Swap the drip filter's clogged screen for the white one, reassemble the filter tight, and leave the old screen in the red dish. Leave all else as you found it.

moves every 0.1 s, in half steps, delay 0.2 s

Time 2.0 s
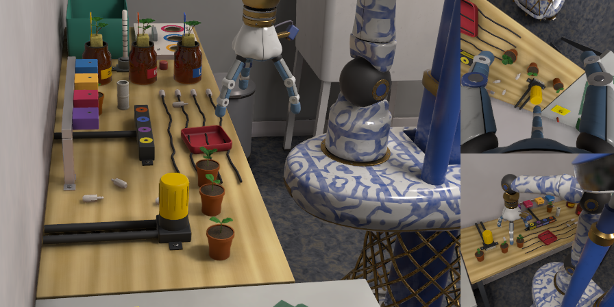C527 R518632559500600500520500402142t500418647i571541647m429541647e578558612

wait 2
R500502500e498490499
Re497478498
Re495468497
Re495466497
Re495468497
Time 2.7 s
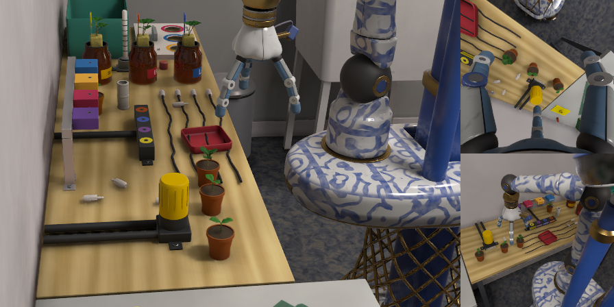C527 R518632559500600500520500402142t500418647i571541647m429541647e578556612

R500498500e495472497
Re497480498
hold
hold
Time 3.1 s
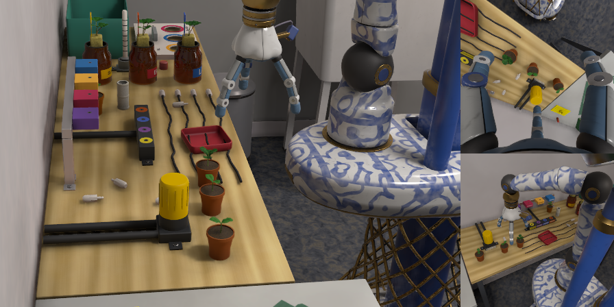C527 R518632559500600500520500402142t500418647i571541647m429541647e577550611

hold
hold
R489502491500546500500t500502500i498499500m502499500
R477506481500590500500t500508500i493496500m507496500
R467510473500612500500t500512500i490494500m510494500
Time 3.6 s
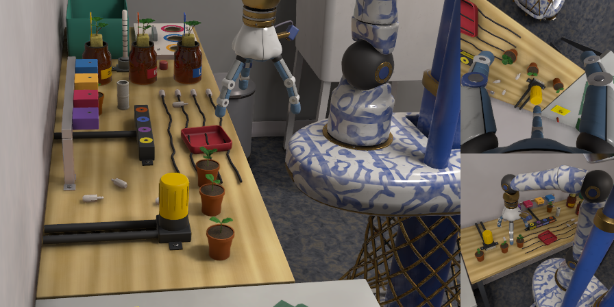C527 R518632559500600500520500402142t500418647i571541647m429541647e577549611

R463512468499614502500t500511500i491495500m509495500
R458514465499614502500t500508500i491495500m509495500
R456514461500612500500t500506500i491495500m509495500
R454514460500614500500t500505500i491495500m509495500
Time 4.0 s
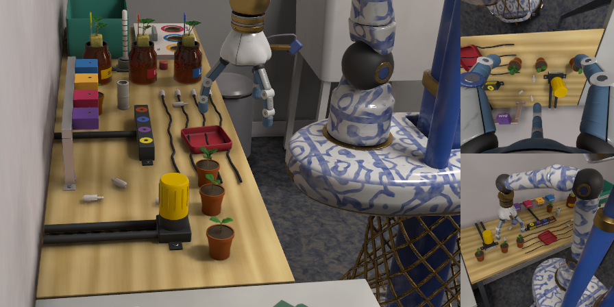C527 R512634554500600500451500413125t500430647i561535647m439535647e570550606

R454514460499614502500t500505500i491495500m509495500
R454516460499614502500t500507500i491495500m509495500
R453516462499614502500t500508500i497498500m503498500
R453518462499614502500t500508500i497498500m503498500
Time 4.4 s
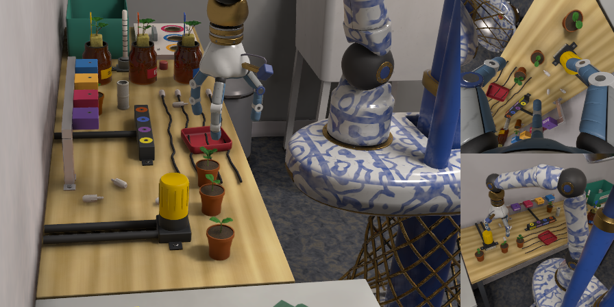C527 R502637546500600501403501476104t500437647i551530647m449529647e559553599

R456520461499614502500t500508500i497498500m503498500
R456522461499614502500t500504500i488493499m512493499
R456526464499614502500t500497500i499499500m501499500
R462532467499614502500t500501500i501500500m499501500
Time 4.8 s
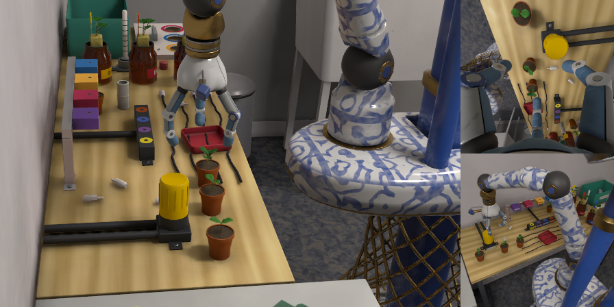C527 R493640538501600501416500555090t500446647i546526647m454526647e551558590

R467536473499614502500
R478536482499614502500m498501500
R487534487499614502500
R493530493501612503500
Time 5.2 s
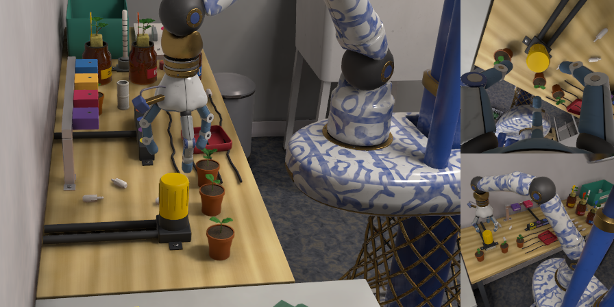C527 R484647531501600500483500599085t500448647i543525647m457525647e545565580

R497526498501606503500
R500514500499568502500
hold
R500500500500504500500
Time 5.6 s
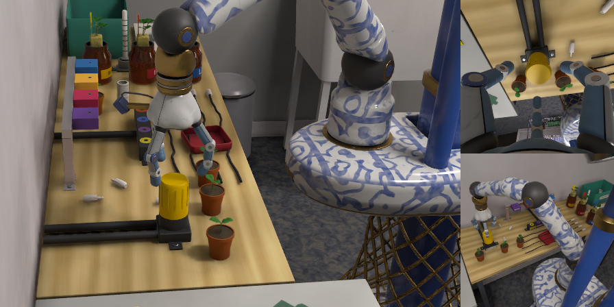C527 R482653529500600500559500581085t500449647i544525647m456525647e546569574

hold
hold
hold
R503528502t500505500i495498500m505498500
R505554503500502500500t500511500i490495500m510495500
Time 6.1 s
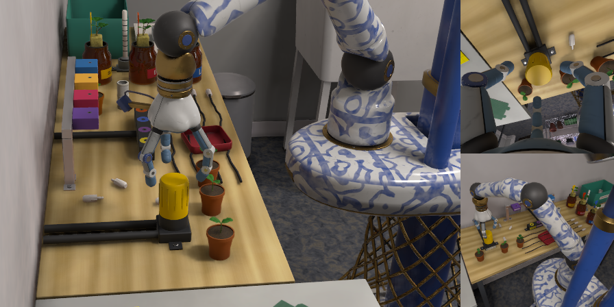C527 R482654529500600500568500573085t500449647i544525647m456525647e546569573

R503560502500504500500t500512500i490494500m510494500
R503548502t500512500i489494500m510494500
R503528502500502500500t500513500i489494500m511493500
Rt500505499i494497499m506497499
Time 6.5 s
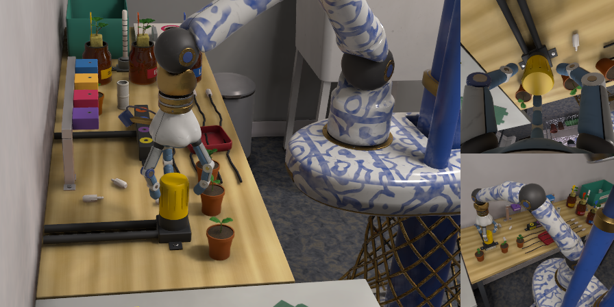C527 R483663529500600500569500572068t500458647i536521647m464521647e545570572

Rt500516495i481489493m519489493
Rt500527488i468481482m531482482
Rt500535482i460476472m538478473
hold
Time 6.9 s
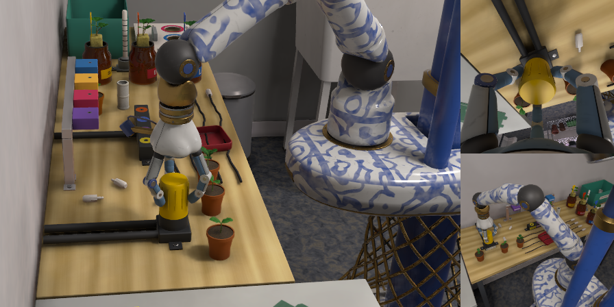C527 R483666530500600500570500571049t500467647i528517647m473516646e545571571

R502496501500498500500m537479475
R502496501500482500500
R502496501500462500500
R503496499500428500500
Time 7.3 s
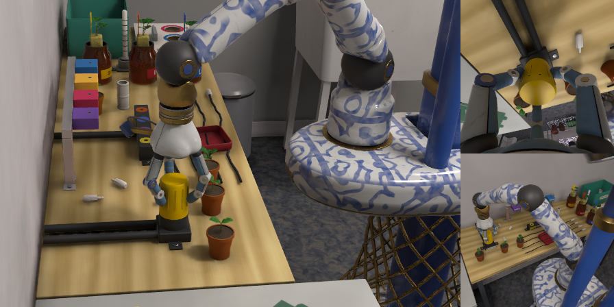C527 R483667530500600500569500573046t500469646i527516646m474514645e545571571

R503496499500398500500i464474474m540482475
R503496499500384500500
R503496499501380498500
R501496498501382498500
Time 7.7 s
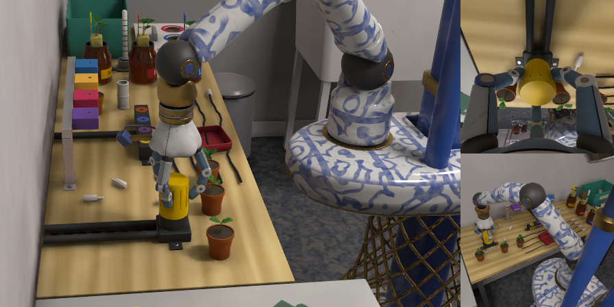C527 R483667530500600500521500598046t500469646i526517646m473514645e543571573

R501496498500382500500
R501496498498384499500
R501496498498382499500
R501496498498382499500t500531484i461475472
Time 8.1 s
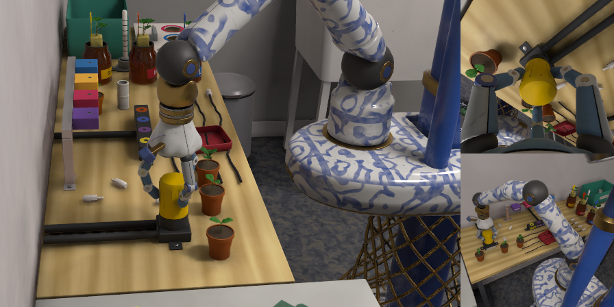C527 R483666530500600501440499580046t500470645i527517646m474515645e539570577

R502496497500384500500
R502496497500384500500
R502496497500384500500
R504496498499382497500
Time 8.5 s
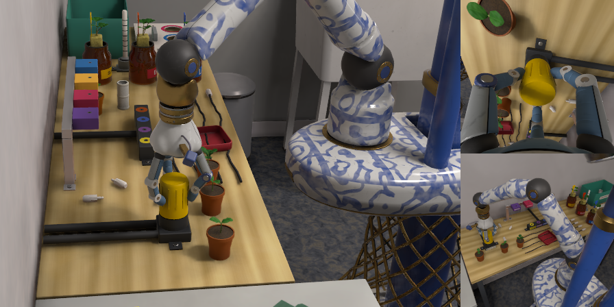C527 R483666530499600501400499510046t500470645i527517646m473515646e536570582

R504496498501384498500i463474473m540480474
R504496498500382500500
R505496496500384500500
R505496496499384497500
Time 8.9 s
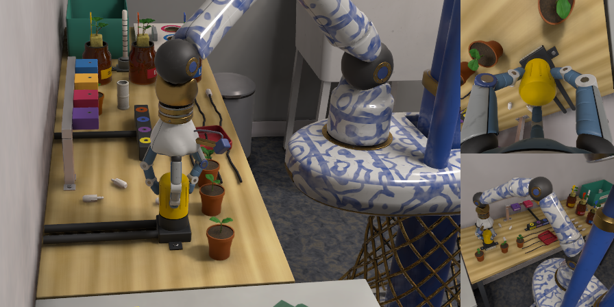C527 R483666530499600500426500432046t500470645i527517646m473515646e532571586

R505496496501384498500
R507496497500384500500e475510525
R507496497500382500500
R506496499500382500500
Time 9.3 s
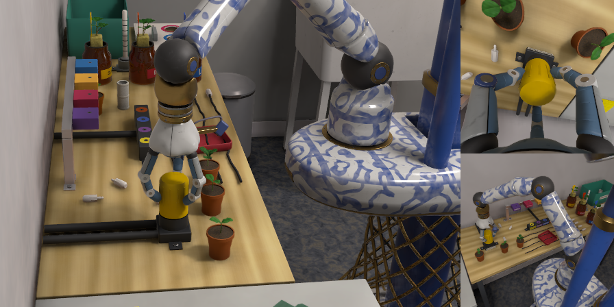C527 R483666530500600500501500400046t500469645i527516646m473515646e528573590

R506496499500384500500
R506496499500386500500
R506496499500384500500m540482474
R506496499500382500500
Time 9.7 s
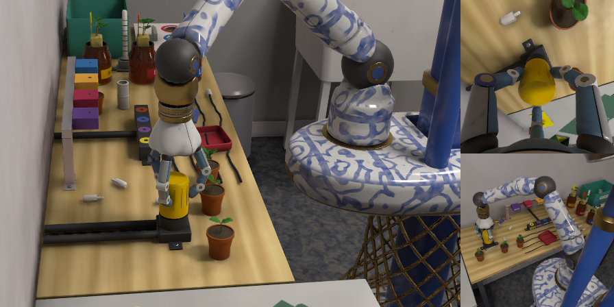C527 R483666530500600500575500434046t500469645i527516646m474514646e523575594

R506496499500382500500
R504496500500384500500
R504496500500384500500m537481475
R503496499500384500500
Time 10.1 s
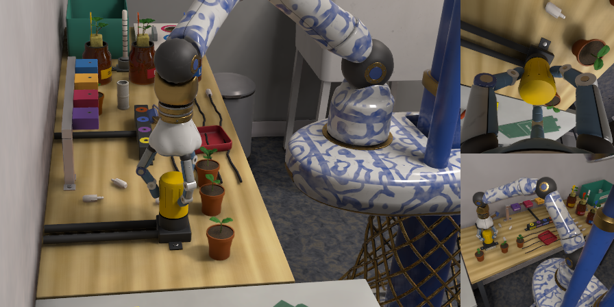C527 R483666530500600500599500512046t500468645i529514646m475515645e519579598

R503496499499390502500i460478473
R503496499497430501500
R501496498498472499500
R501496498
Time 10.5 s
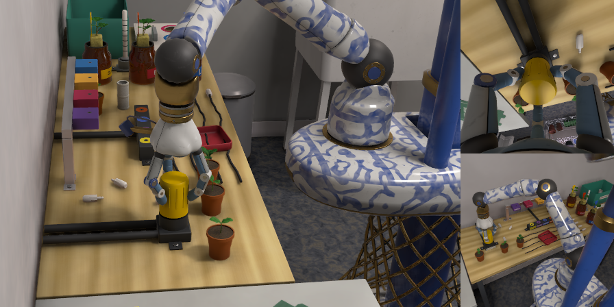C527 R483666530500600500562500579046t500469645i529515646m476516645e515583601

Ri459478473m536479475
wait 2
R500496500499496502500t500517494i477487490m520488490e497504505
R500498500499492502500t500500499i499500500m501500500
R500498500500494500500t500499500i501500500m500501500
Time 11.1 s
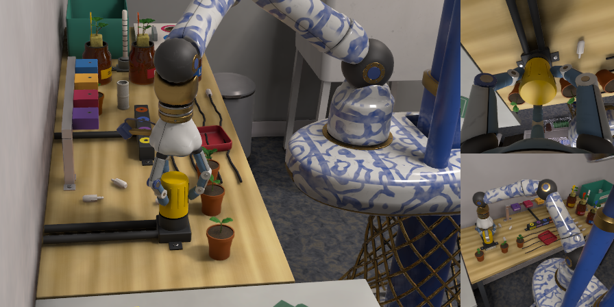C527 R483666530500600500557500582046t500469645i529515646m475516645e514584602

Rt500499500i501500500m500501500
R500500500500506500500t500499500i501500500m500501500
R502500501500522500500t500498500i502500500m499501500
R502500501500556500500t500496500i503501500m497502500
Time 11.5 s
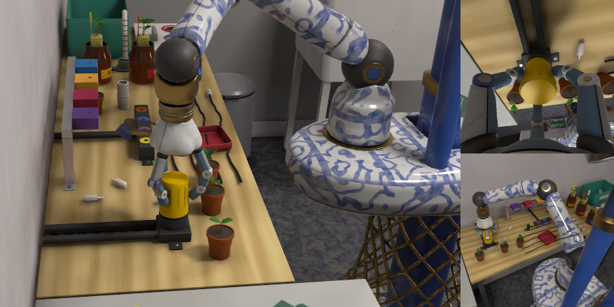C527 R483666530500600500554500584051t500467646i531517646m473517646e514584602

R500500500500590500500t500497500i503501500
R500500500498606499500i501501500m496502500
R500498500498610499500i500501500m496501500
R500498500500610500500t500499500i500501500
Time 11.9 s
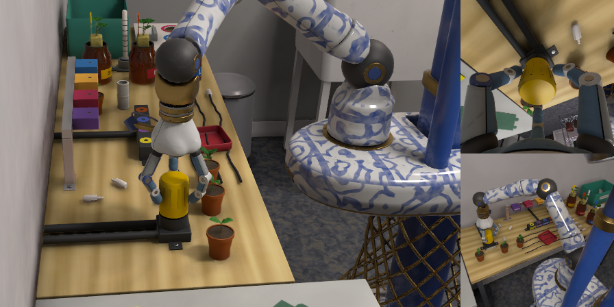C527 R483666530500600500586500551057t500463646i534518646m471519646e516582601

R500500500501610498500t500499501i500501500
R500500500501610498500t500499501m499500500
R500498500500610500500
R500498500500610500500t500499500m499500500
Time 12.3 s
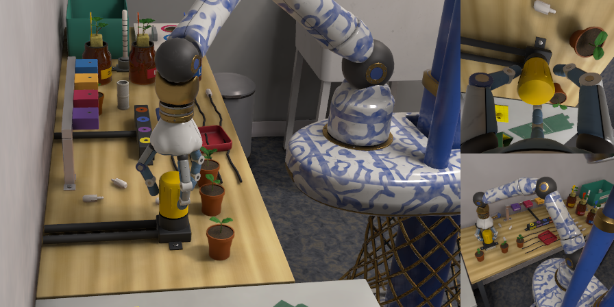C527 R483666530500600500596500474060t500462646i534519646m467520646e520578597

R500498500500610500500e516488486
R500500500501610498500
R499500502501610498500
R500498500500608500500
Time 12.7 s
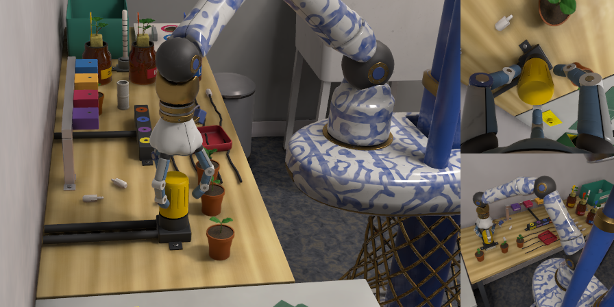C527 R483666530500600500549500413062t500461646i534519646m467520646e525575594

R500498500500610500500
R500500500500610500500
R500500500500610500500
R500500500500610500500
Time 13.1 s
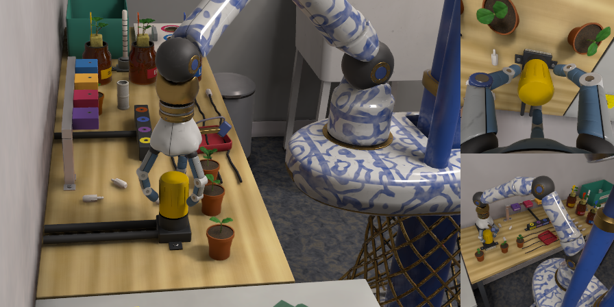C527 R483666530500600500472500404062t500461646i534519646m466520646e528572590

R500498500500610500500
R500498500500610500500
R499500502500610500500
R500500500500610500500
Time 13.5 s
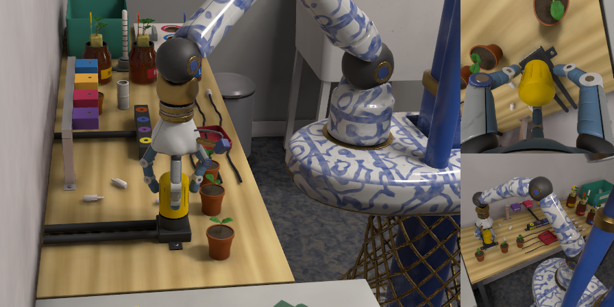C527 R483666529500600500412500453062t500461646i534519646m466520646e533571585

R500500500500610500500
R500498500500610500500
R500498500500610500500
R500498500500610500500
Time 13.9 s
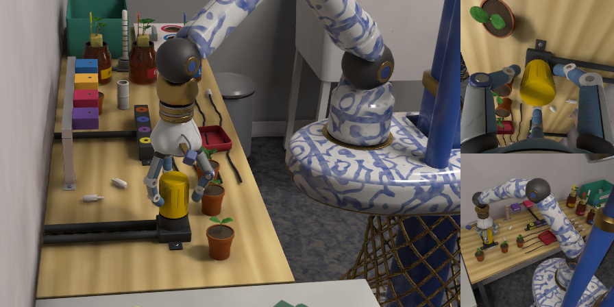C527 R483666529500600500405500530062t500461646i534519646m466520646e536570581

R500500500500610500500
R500500500500608500500e512500488
R500500500500610500500
R499498502500610500500
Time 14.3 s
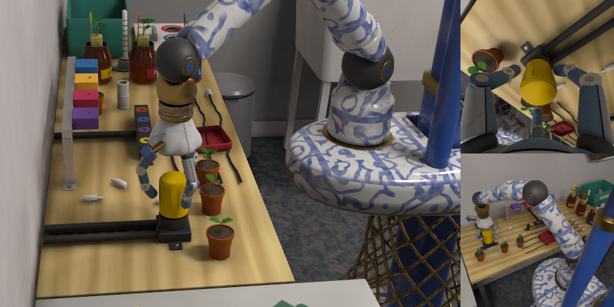C527 R483666529500600500454500589062t500461646i534519646m466520646e540570577

R500498500500610500500
R500500500500610500500
R500500500500602500500
R502500501502566501500
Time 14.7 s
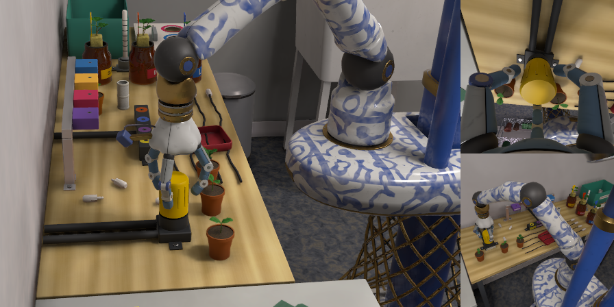C527 R483665529501600500532500595062t500461646i534519646m466520646e542571574

hold
R500500500500504500500
hold
hold
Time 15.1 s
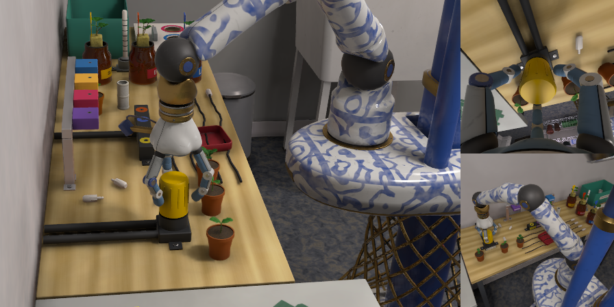C527 R483665529500600500566500575062t500461646i534519646m466520646e545571571

R500500500500498500500t500502500i498499500m502499500
Rt500508500i493497500m507496500
R500498500500496500500t500503500i496498500m504498500
R502498501500494500500t500514496i482490494m518490494
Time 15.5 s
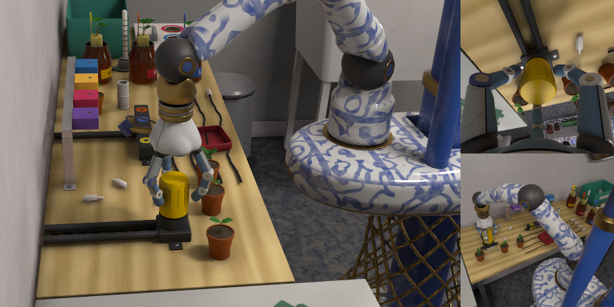C527 R483666529501600500565500576060t500462646i533518646m467519646e544571571

R500498500500486500500t500525490i468482483m530482484
R500500500500472500500t500533484i459477473m538478475
R500498500500438500500
R500498500500404500500t500530485i462476474
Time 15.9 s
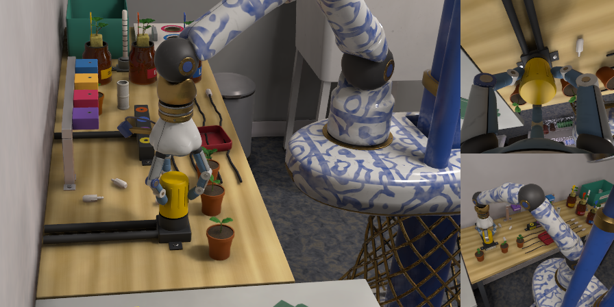C527 R483666529501600500559500580046t500469645i528517646m474515645e544571572

R501498498500386500500i462475474
R501498498500384500500m537480476
R501498498500384500500
R501498498500382500500
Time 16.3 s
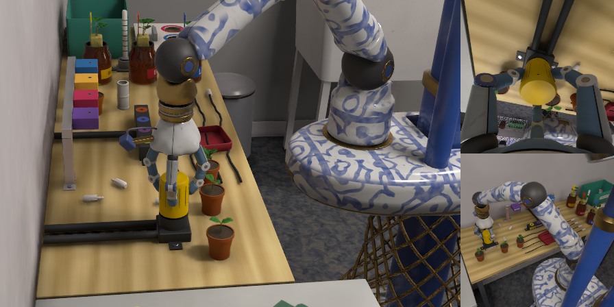C527 R483666530500600501496499600046t500470645i527518646m474515645e542570574

R501498498498382499500
R501498498498384499500
R501498498500384500500
R502498497500384500500
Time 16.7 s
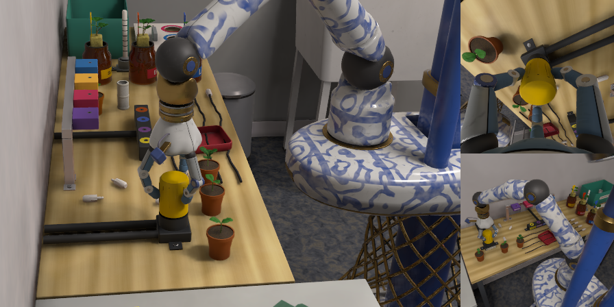C527 R483665530500600500423500563046t500470645i527518646m474515645e539570579

R502498497498382499500
R502498497498384499500i463474474
R502498497500384500500
R502498497500384500500m538481475
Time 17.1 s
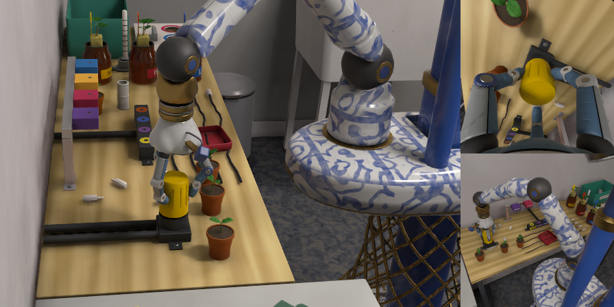C527 R483665530500600500401500485046t500470645i527518646m474515645e535570583

R502498497501382498500e475508525
R505498496501384498500
R505498496500384500500
R505498496498382499500
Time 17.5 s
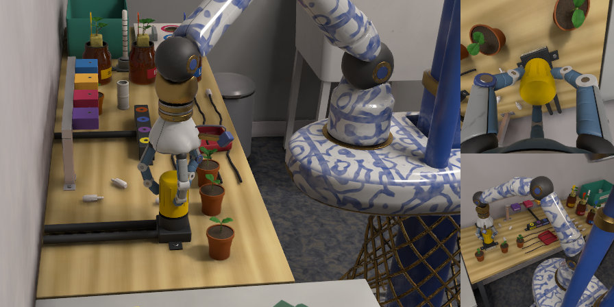C527 R483665530500600500445500417046t500469645i527517646m474515645e531571587

R506498499498384499500i464474474m538482475
R506498499500384500500
R506496499500382500500
R506498499501382498500
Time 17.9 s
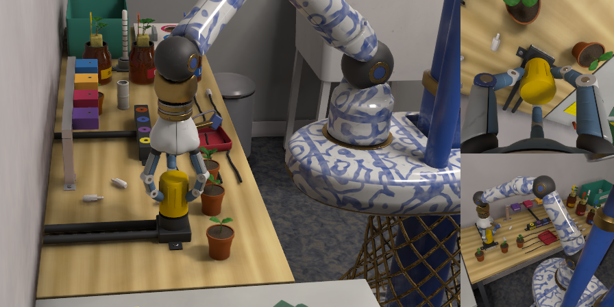C527 R482665530500600499524500403046t500469645i527517646m474515645e527573592

R506498499500384500500
R506496499500384500500
R504496500500384500500
R504496500500384500500
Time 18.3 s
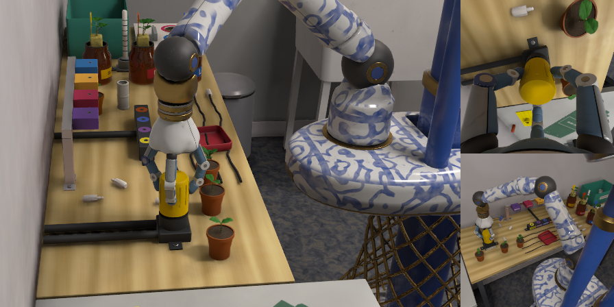C527 R483665529500600500589500454046t500469645i528516646m475515645e523576595

R503496502500384500500m536481476e476522523
R503496502500384500500
R502496501500384500500
R502496501499392502500
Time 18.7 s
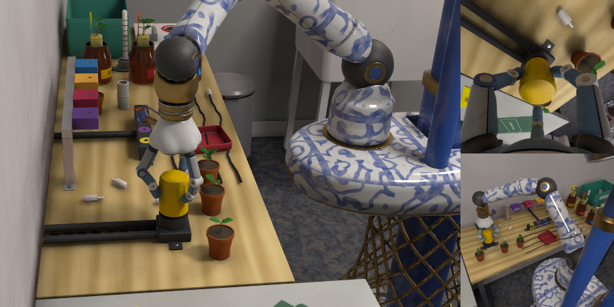C527 R483665530500600500594500535046t500469645i529515646m476515645e518580599

R502496501497430501500
R500496500498472499500
hold
R500498500500500500500
